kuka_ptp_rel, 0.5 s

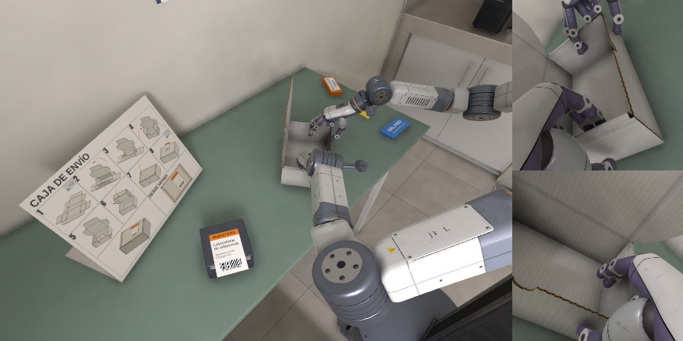R joints 38 19 -49 83 40 -53 13, 596 -9 57, 0 19 -98, 84 54 11, 60, tips 19 28 123, 24 106 124, 8 101 127, -9 39 63, -21 39 59. L joints 44 55 -71 106 50 -37 13, 513 173 54, 9 -4 -100, -73 67 -9, 29, tips 15 -25 124, 24 -69 126, 7 -68 125, -10 -41 65, -21 -39 59. Torso joints 811. Base. Camera 185 711 764, 49 -45 -75, -68 -73 0

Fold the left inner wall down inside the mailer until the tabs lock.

R: PTP_REL {A1 -0.08, A2 0.12, A3 0.01, A4 0.34, A5 -0.11, A6 -0.09, A7 0.17}
R: GRIP(57.4)
L: PTP_REL {A1 7.48, A2 -3.38, A3 -3.12, A4 -0.02, A5 2.22, A6 -16.12, A7 1.50}
L: GRIP(28.2)
L: SET_middle({middle_x 0.3, middle_y -1.4, middle_z 0.3})
L: SET_ring({ring_x -0.1, ring_y 1.2, ring_z 1.2})
